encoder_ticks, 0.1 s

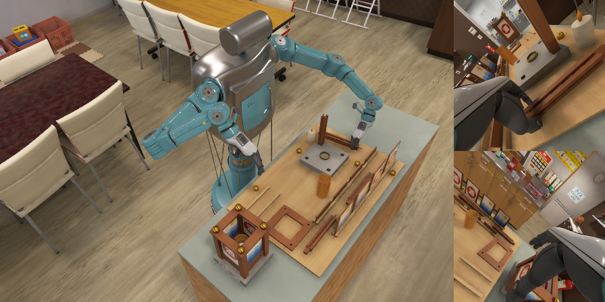R joints 61 84 -22 130 82 -89 42, 400 -360 1156, 1 0 -100, 100 0 1, 96, tips 15 -12 123, 21 106 124, 4 106 125. L joints 67 41 -74 60 111 -63 -79, 537 259 831, 0 0 -100, -12 99 0, 20, tips 15 -22 124, 15 -71 125, 6 -43 74. Torso joints 322. Base. Camera 973 -955 2101, -52 45 -73, 73 68 -10
2738,3007,1792,3524,2984,1033,2523,96,15,-12,123,21,106,124,4,106,125,2805,2517,1206,2727,3307,1326,1145,20,15,-22,124,15,-71,125,6,-43,74,322,0,0,2048

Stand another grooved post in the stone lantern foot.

2738,3007,1793,3524,2984,1033,2523,96,15,-12,123,21,106,124,4,106,125,2805,2519,1205,2731,3305,1327,1148,18,15,-25,124,15,-68,125,6,-44,75,322,0,0,2048
